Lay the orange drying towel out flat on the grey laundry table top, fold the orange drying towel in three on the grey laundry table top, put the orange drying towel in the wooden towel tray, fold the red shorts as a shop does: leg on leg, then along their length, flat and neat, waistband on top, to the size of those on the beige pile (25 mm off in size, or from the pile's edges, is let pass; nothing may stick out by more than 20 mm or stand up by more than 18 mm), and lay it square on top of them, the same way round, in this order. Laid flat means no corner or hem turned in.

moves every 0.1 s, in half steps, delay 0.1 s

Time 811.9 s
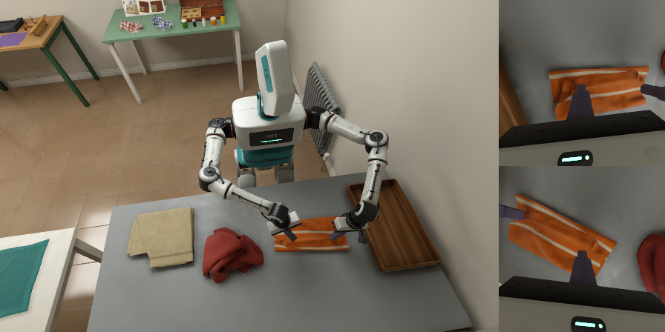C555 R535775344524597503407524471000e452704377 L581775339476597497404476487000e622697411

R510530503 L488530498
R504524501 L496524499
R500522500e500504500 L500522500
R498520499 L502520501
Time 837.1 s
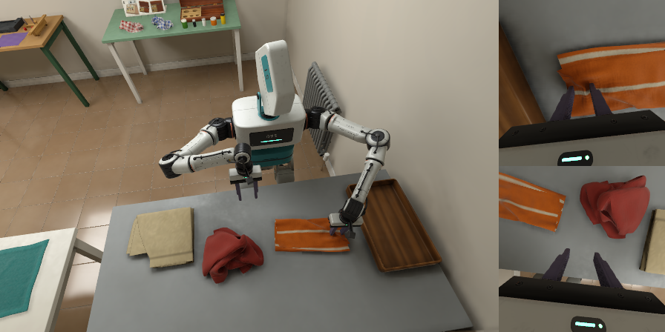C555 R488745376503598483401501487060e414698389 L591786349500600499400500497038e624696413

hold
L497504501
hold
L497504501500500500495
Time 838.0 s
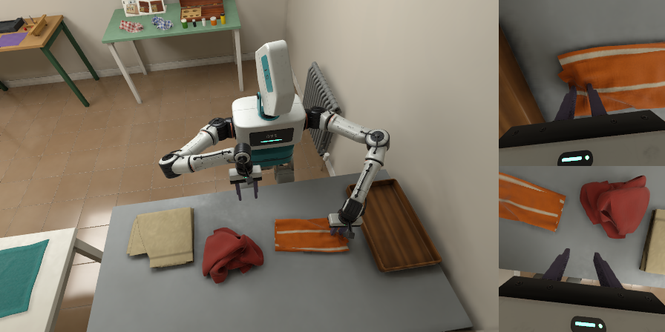C555 R488745376503598483401501487060e414698389 L590786349500600499400500497027e624696413

hold
hold
L497506501499500502494
hold
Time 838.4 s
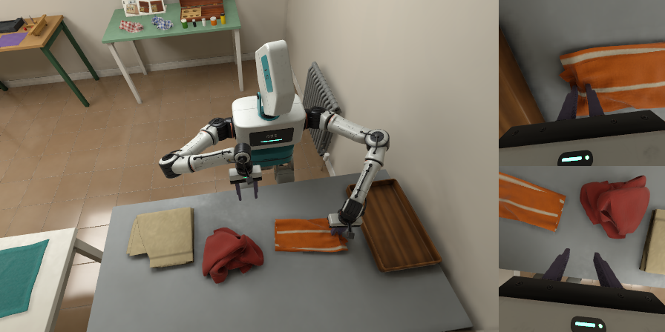C555 R488745376503598483401501487060e414698389 L590786349500600500400500497016e623697413

hold
hold
L499506502500500500494
L497506501
hold
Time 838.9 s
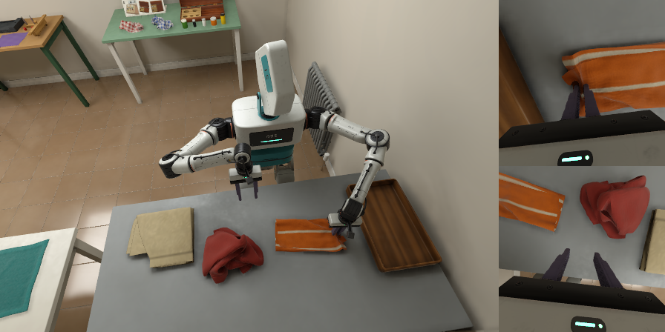C555 R488745376503598483401501487060e414698389 L590786349500600499400500497011e624696413

hold
L499506502502500501496
hold
L497506501
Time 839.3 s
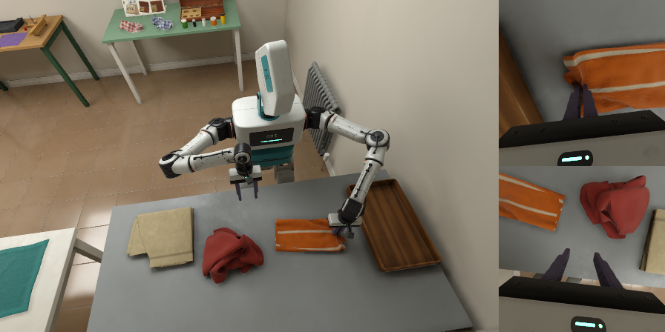C555 R488745376503598483401501487060e414698389 L589786349500600500400500497007e623697413

hold
hold
L497506501
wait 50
L496482501497500503500
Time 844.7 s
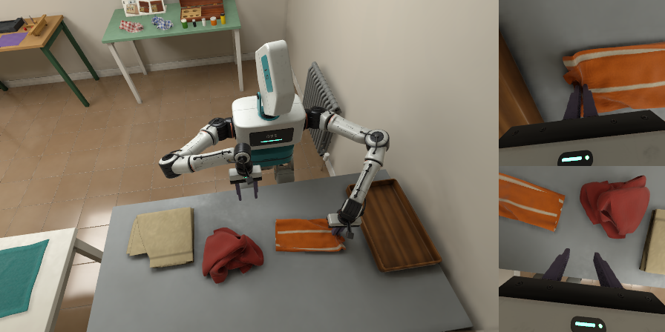C555 R488745376503598483401501487060e414698389 L589786349500600500400500497007e623697412

L491458501496500505500
L491444501494500506500
L491442501494500506500e512476521
L493444502496500507500e509474519
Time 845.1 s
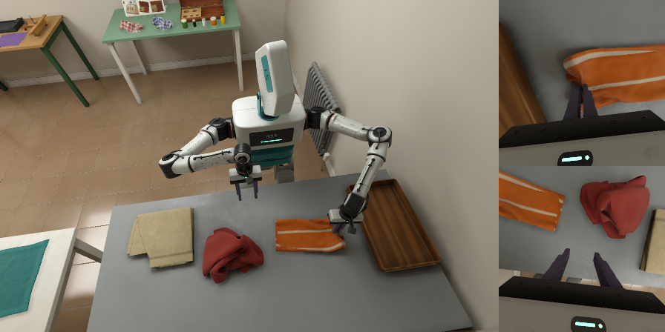C555 R488745376503598483401501487060e414698389 L588777349496600496400496497006e625694415

L491444501496500507500
L491444501496502507500
L491442501494502505500
L492442504493500502500
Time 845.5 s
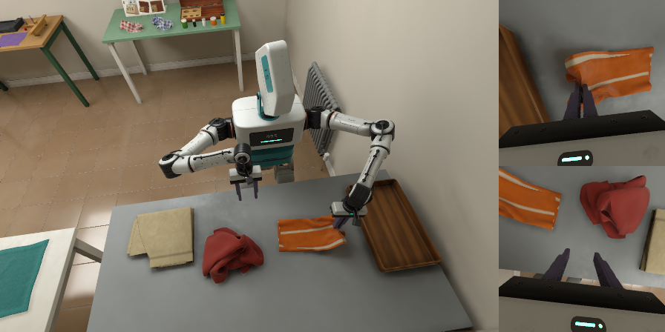C555 R488745376503598483401501487060e414698389 L586765350491599492400491498006e628689420

L492438506492502500500
L493436508492504498500e502470521
L491436508490504497500
L491438510490502497500
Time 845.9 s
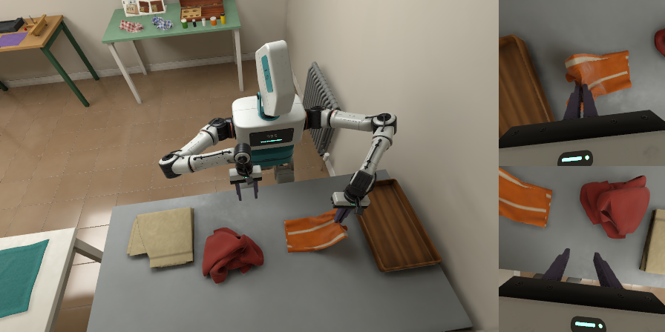C555 R488745376503598483401501487060e414698389 L584749351492599485400492501006e629683425

L493438508492502498500
L493438508492504498500
L491436508490504497500e497474518
L491436508490502497500e495472517
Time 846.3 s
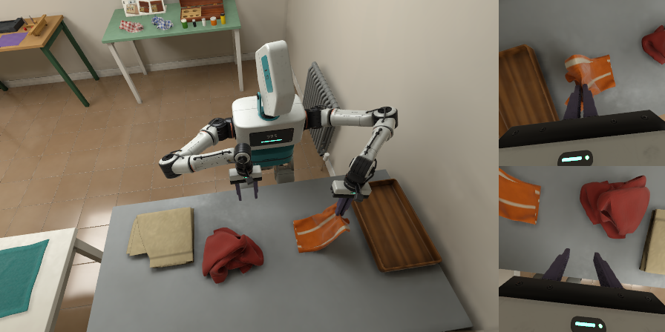C555 R488745376503598483401501487060e414698389 L582737353493598479400494503006e629679428

L493438508492504498500e495476515
L500444513491508495500
L508448515492510491500
L512450516493512489500
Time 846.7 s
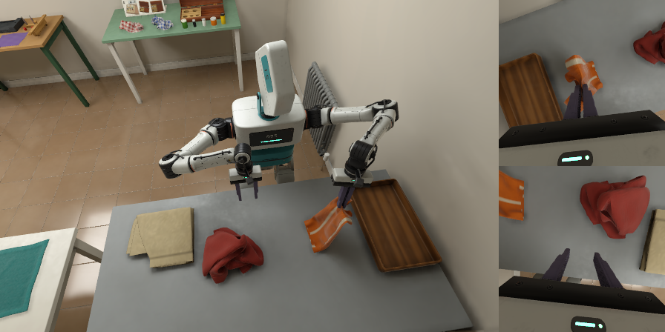C555 R488745376503598483401501487060e414698389 L582724355496596473400498507006e629674432

L512450516493512489500
L513452519491512489500
L511450518490512491500e502484526
L511450518492512491500
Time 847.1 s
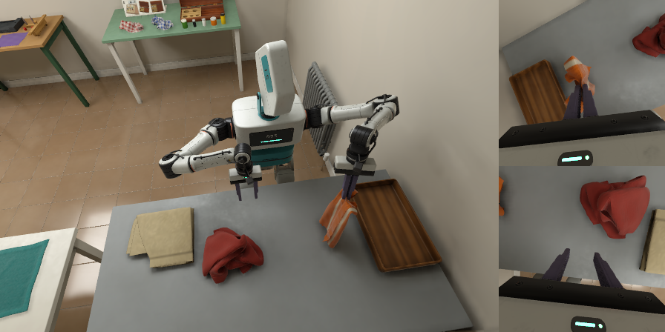C555 R488745376503598483401501487060e414698389 L584713359501594467402506516006e629672437

L512450516493512489500
L512450516493512489500
L515454517493512489500
L527470521495516488500
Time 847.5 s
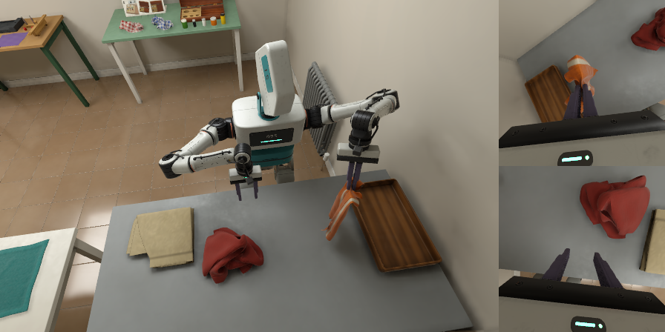C555 R488745376503598483401501487060e414698389 L587701363505592460405516526006e630668442

L540490525500522485500
L547498525500526485500e524516531
L549498526500526485500
L548496528501524484500
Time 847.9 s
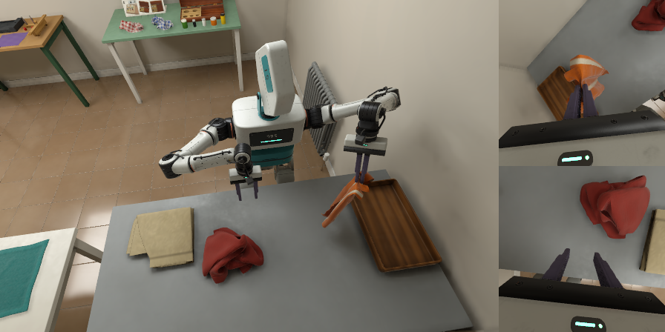C555 R488745376503598483401501487060e414698389 L597699369507591459413526543006e635672449

L549498526503524484500
L547498525503524484500
L549496526501524484500
L548496528500526485500
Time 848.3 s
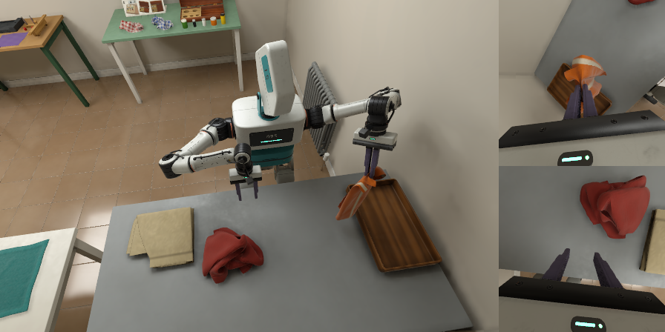C555 R488745376503598483401501487060e414698389 L606699374510590458425534556006e638676452

L548498528500526485500
L548498528501524484500
L549496526503524484500e514520528
L549496526503524484500e512520527
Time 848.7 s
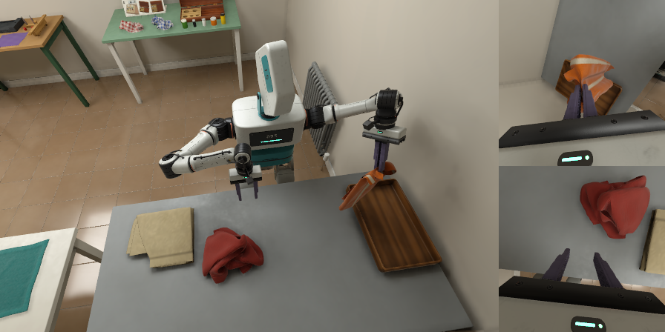C555 R488745376503598483401501487060e414698389 L618698381512589457444542571006e644683460

L549498526501524484500e513526525
L547498525501524484500e514530523
L546498527502524486500e511526524
L541502523504520489500e509522518
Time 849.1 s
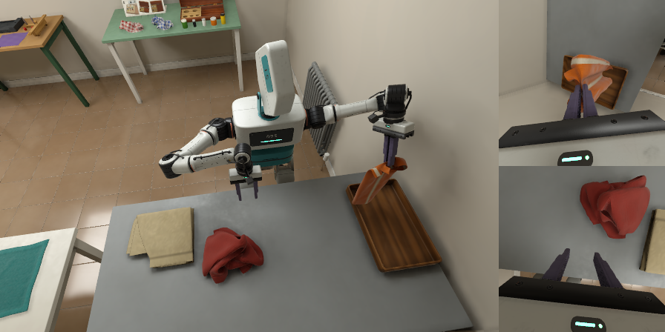C555 R488745376503598483401501487060e414698389 L627697386514588455460547579006e646688464

L534506519503514490500
L533510517504512493500
L533508517504512493490
L532508518504510493500
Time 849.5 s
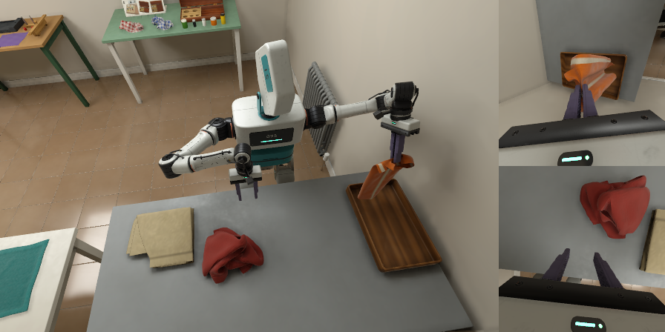C555 R488745376503598483401501487060e414698389 L635699390514589456473547584006e648693467

L530508518504510493500
L532508518504512493500
L532510518504512493500e503514518
L532510518504512493500e502510521
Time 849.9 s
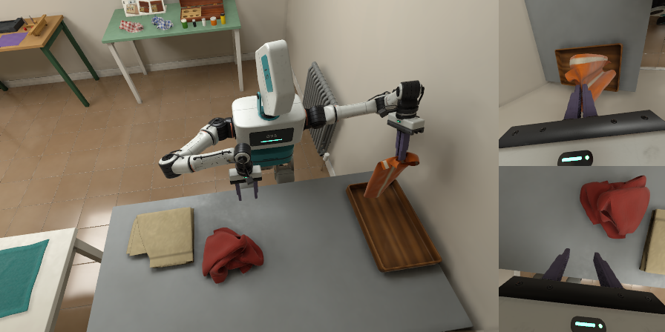C555 R488745376503598483401501487060e414698389 L643701395515589457484545588005e649697471

L529506515504510493500e501508517
L518504510502506494500e501506511
L505502504501502498500
hold
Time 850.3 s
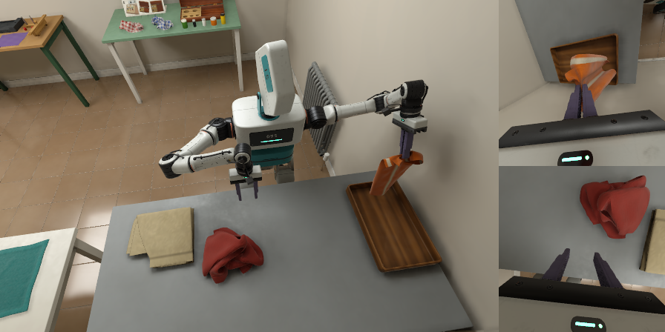C555 R488745376503598483401501487060e414698389 L647702397516589458490544589005e649699473

hold
hold
E501500
E516493
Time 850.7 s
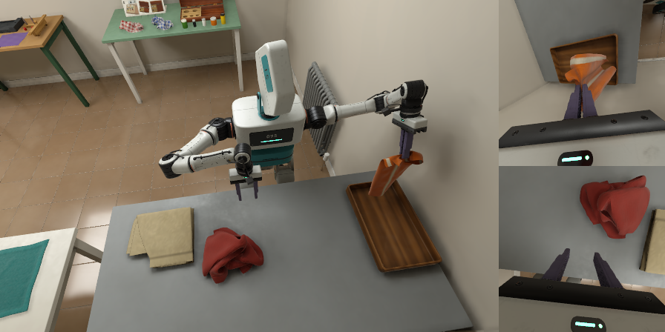C555 R488745376503598483401501487060e414698389 L647702397516590458490544589005e649698473

E545481
E577466
E599457
E601456
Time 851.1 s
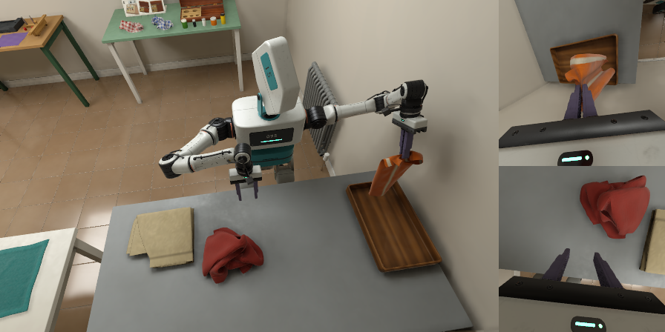C555 R488745376503598483401501487060e414698389 L647702397516590458490544589005e649698473

E582464
E550478
hold
hold
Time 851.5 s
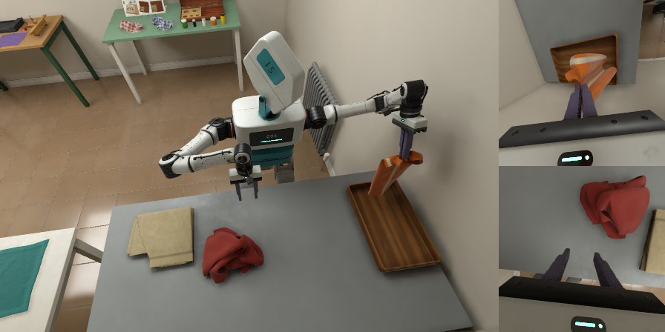C555 R488745376503598483401501487060e414698389 L647702397516590458490544589005e649698473

hold
hold
hold
hold
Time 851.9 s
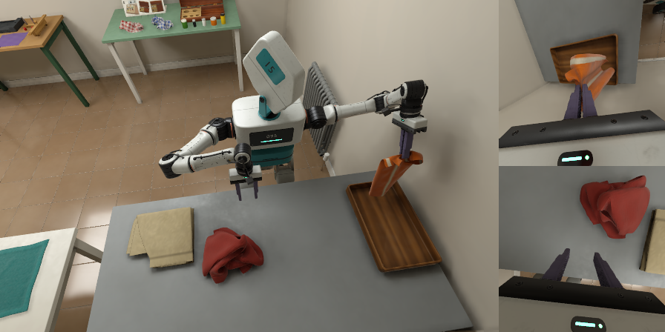C555 R488745376503598483401501487060e414698389 L647702397516590458490544589005e649698473

hold
hold
L503506492500508497500
L506514482502514496500
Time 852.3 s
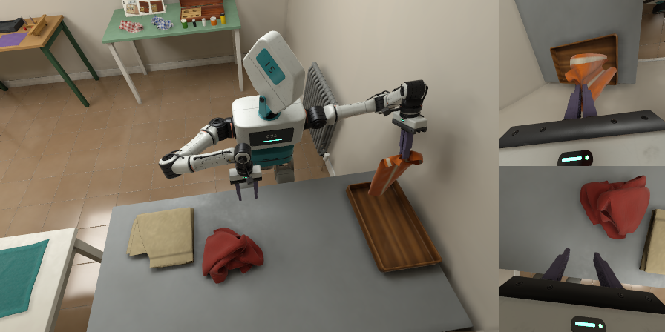C555 R488745376503598483401501487060e414698389 L647702397516589458491544590005e649698473

L506518479502514496500
L506520482502514496500
L504526486502512496500
L505534490502510499500
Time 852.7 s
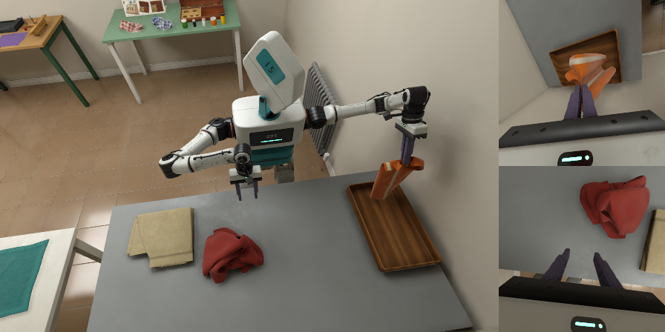C555 R488745376503598483401501487060e414698389 L649708392514590458502542591005e649700473

L503540492503508500500e504528499
L505538490503506500500e503522497
L504534480503502500500e502512496
L502528472501498502500
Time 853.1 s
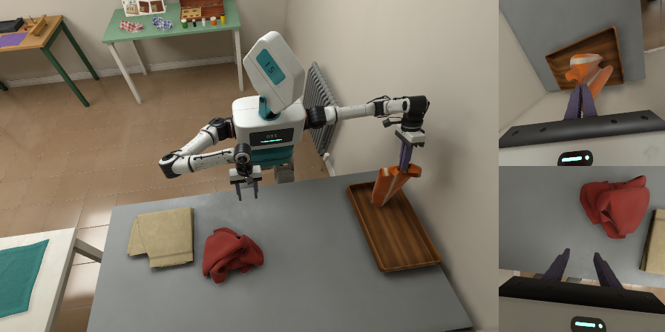C555 R488745376503598483401501487060e414698389 L650716390512591459506540591005e650705472

L504528468503496503500
L505526466
L505526466501498502500
L504526468501496502500
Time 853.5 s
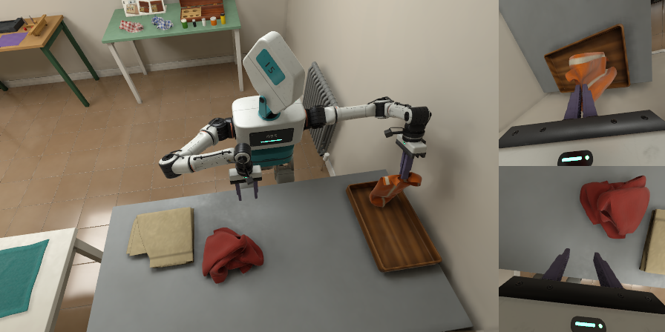C555 R488745376503598483401501487060e414698389 L650721383511591461504539592005e650704470

L503526466501496502500
L504528465503498503500
L505528466503498503500
L504528468500496503500
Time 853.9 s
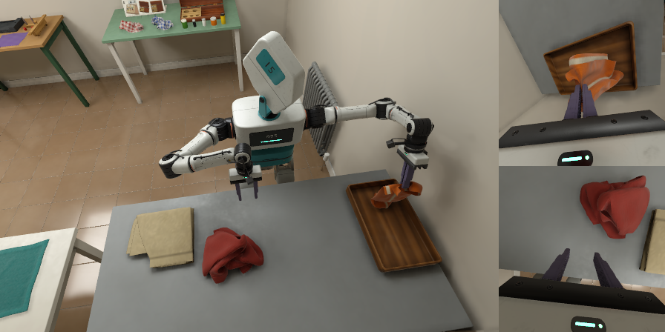C555 R488745376503598483401501487060e414698389 L651727376510593464500537593005e650701467

L504528465500496503500
L506530464
L504534465501498502500
L504534465501496502500
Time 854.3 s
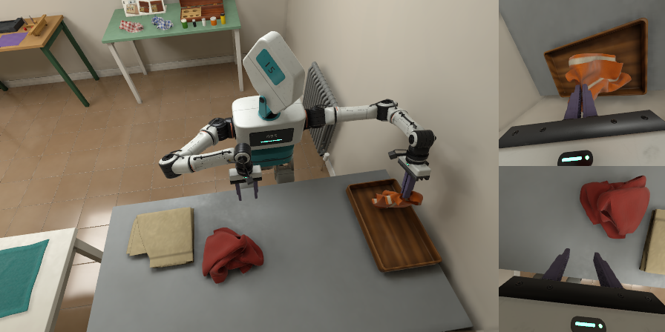C555 R488745376503598483401501487060e414698389 L652734368509593464498536593005e649699462

L504534465501496502500
L504532465500498503500
L506532464500498503500e493488477
L506534464501496502500
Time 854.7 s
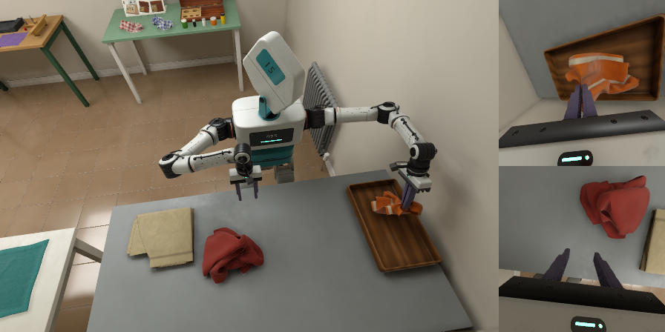C555 R488745376503598483401501487060e414698389 L653741360508594466494535594005e648698457

L504532465501496502500
L503534466
L505534469500498500500
L505534472501498502500
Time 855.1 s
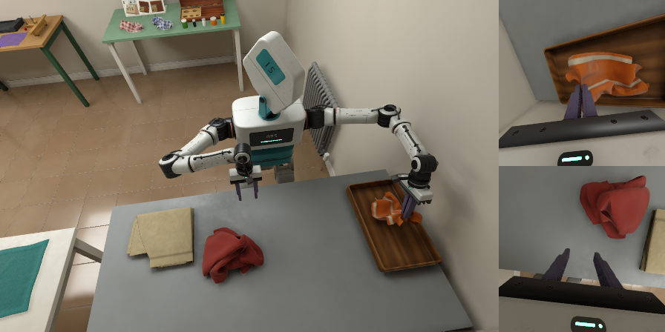C555 R488745376503598483401501487060e414698389 L654749352508594467492534594005e646696450

L503534473
L503536473500498500500
L502536472500498500500
L503536473501498502500
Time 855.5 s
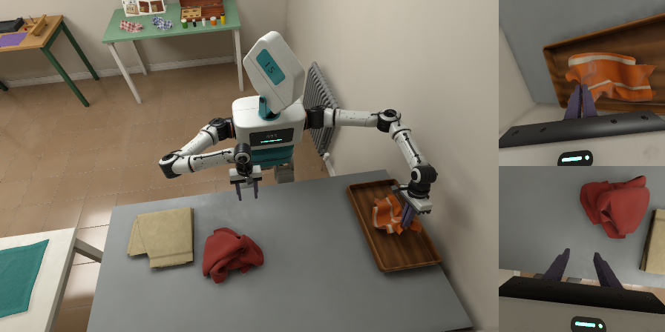C555 R488745376503598483401501487060e414698389 L655758346507594468490533594005e644697442

L503536473
L503536473500498500500
L503534473503498500500e483502465
L503534473
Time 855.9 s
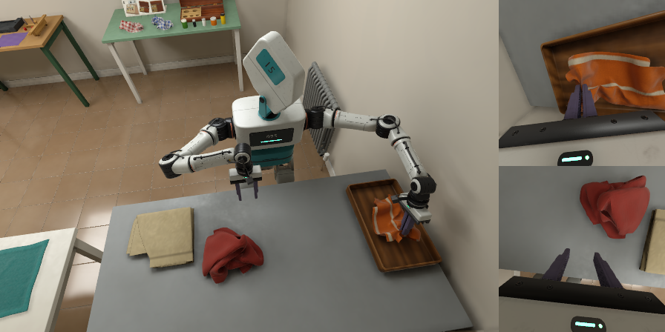C555 R488745376503598483401501487060e414698389 L656766340507595470488531594005e641699435

L503532476
L503530482
L503526485
L503526485500498500500
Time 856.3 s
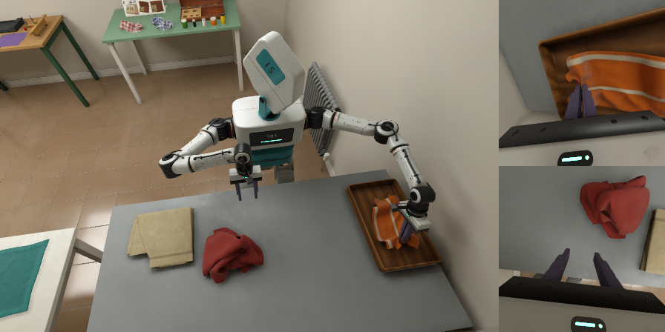C555 R488745376503598483401501487060e414698389 L657773335507595470488531594005e638701429

L501528486503498500500
L501528486
L501528483
L503526485
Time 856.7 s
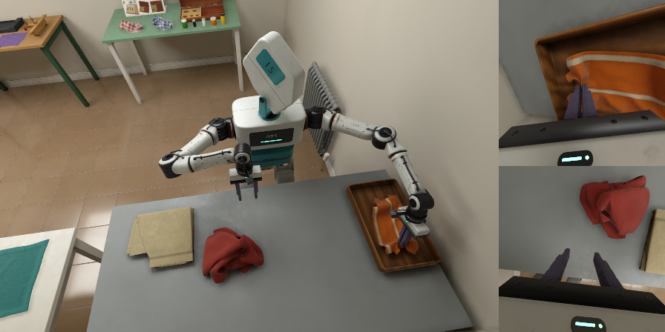C555 R488745376503598483401501487060e414698389 L657778332507596471487529595005e636704425

L501516492
hold
L500500500
hold
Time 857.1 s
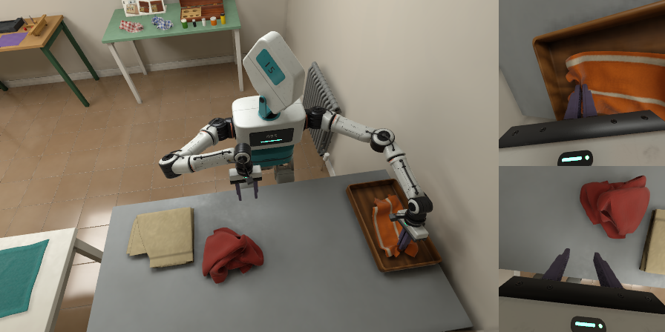C555 R488745376503598483401501487060e414698389 L657781331507595471487530595005e635706423

hold
hold
L498476523500502500500
L494452545499504498500e534464558
L494442555497502497500
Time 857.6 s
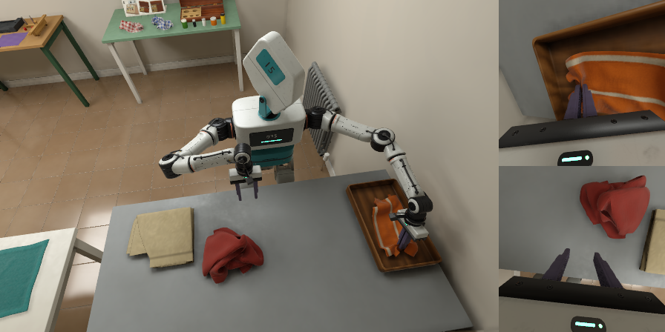C555 R488745376503599483401501487060e414698389 L657779332507595471488530595005e636705425

L493444553497502497500
L493446551497504497500
L493444551496504498500
L493448556499502498500
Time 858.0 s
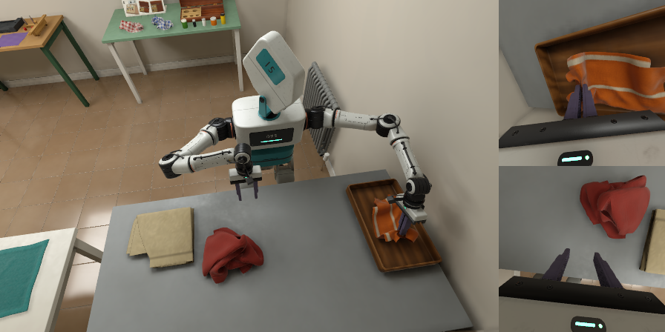C555 R488745376503599483401501487060e414698389 L655766344509594468491533594005e644699441

L492452562500502497500
L492456562500504497500
L491456563500504497500
L491456563500504497500
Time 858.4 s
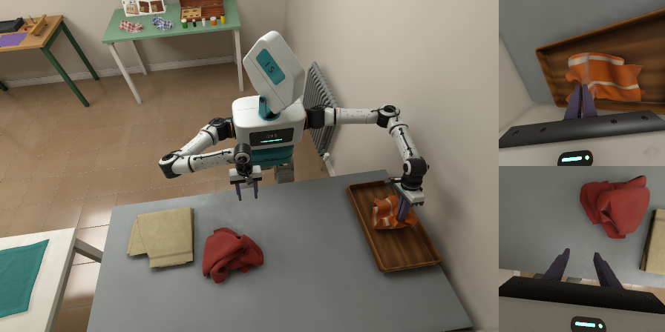C555 R488745376503599483401501487060e414698389 L654755357511593466494535593005e648700455

L491454563500504497500
L492454562
L492456562500502497500
L491456563500504497500
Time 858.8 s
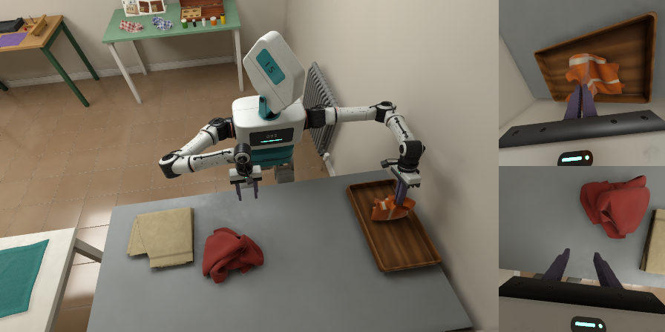C555 R488745376503599483401501487060e414698389 L652744372512593464497536593005e650707469

L493458559500504497500
L496474535
L499492511
hold
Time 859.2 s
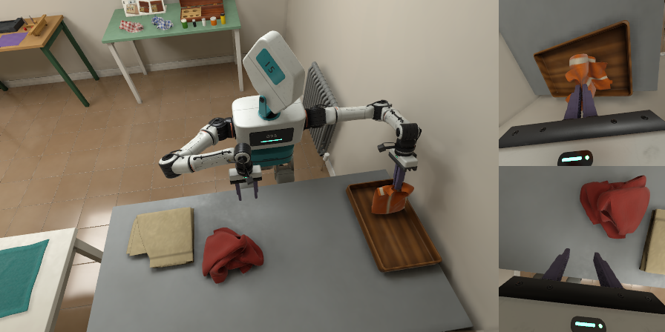C555 R488745376503598483401501487060e414698389 L650737382513592463499537593005e650710473

hold
hold
R500494500e500488503 L500492500e500490500
R500480500e500474503 L500480500e500478500
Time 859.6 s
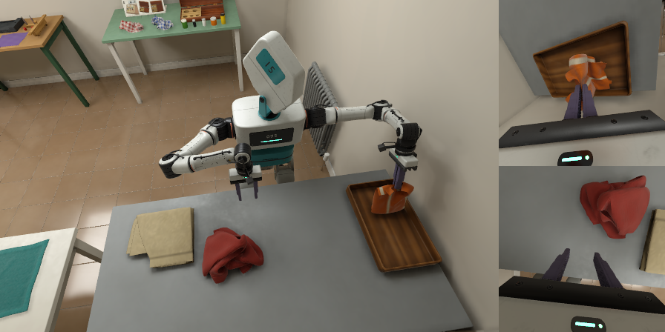C555 R488745376503598483401501487060e413697389 L650737382513592464499536593005e650709473

R500466500e500464500 L500466500e500464500
R500454500e500456500 L498456501e500456497
R500446500e503452500 L498446501e499450496
R500452500e502456499 L500452500e500454497
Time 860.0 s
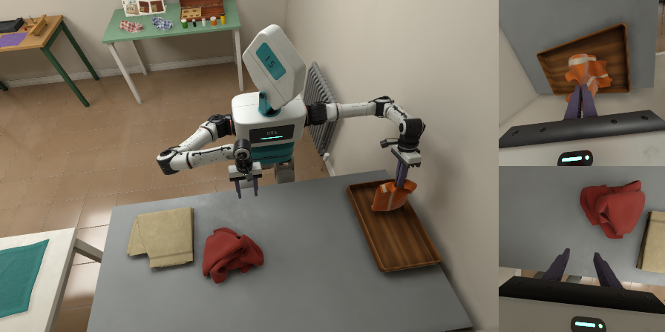C555 R488737376503598483401501487060e413690389 L650730382513592464499537593005e650703473

R500456500e500456500 L500456500e500456497
R500458500e500456500 L500458500e500456500
R500454500e500456500 L500454500e499454498
R500458500e500458500 L500456500e499456498
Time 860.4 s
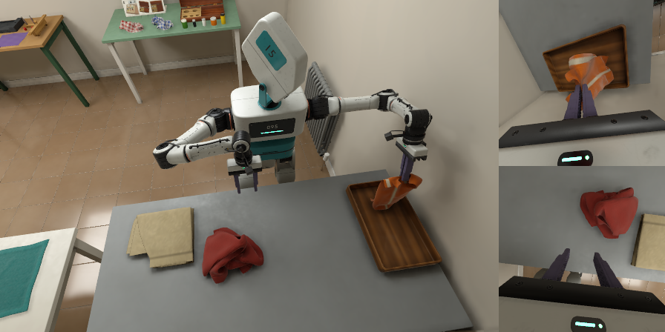C555 R488727376503598483401501487060e414680389 L650720382513592464499536593005e650693472

R500460500e500458500 L500460500e499458498
R500462500e500460500 L500462500e500460500
R500470500e499464498 L500472500e500464503
R500486500e499482498 L500484500
